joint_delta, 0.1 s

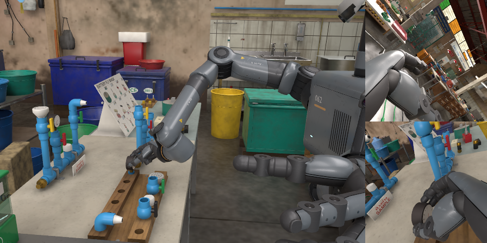R joints 96 50 -115 92 -135 86 14, 650 -278 36, 81 -15 -57, -17 -98 2, 43, tips 17 16 124, 26 72 125, 6 77 125, -13 40 66. L joints -8 39 23 135 -13 -59 139, 495 504 344, 100 0 7, 0 -100 1, 96, tips 17 13 122, 29 -106 123, 6 -107 125, -18 -107 121. Torso joints 548. Base. Camera 595 738 479, -11 -95 -29, -99 10 2

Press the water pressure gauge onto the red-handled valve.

R503503501504502501498481t502522495i499490497m500489497r500500498 Li500500500m500500500 B500500500
